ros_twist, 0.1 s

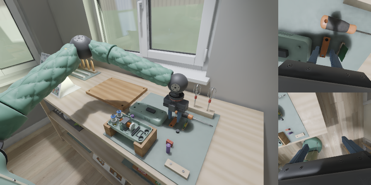R 564 -478 317, 0 0 -100, 0 -100 0, 110. L 749 -95 45, 0 -1 -100, 9 -100 0, 35. Base. Camera 263 -335 553, 60 59 -54, 67 -74 -7

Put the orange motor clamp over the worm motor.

right_twist: {linear: {x: 0.003, y: -0.001, z: -0.002}, angular: {x: 0.00, y: 0.00, z: 0.00}}
right_gripper: {position: 0.110}
left_twist: {linear: {x: -0.002, y: -0.005, z: -0.044}, angular: {x: 0.06, y: -0.10, z: 0.09}}
left_gripper: {position: 0.035}
cmd_vel: {linear: {x: 0.000, y: 0.000}, angular: {z: 0.00}}
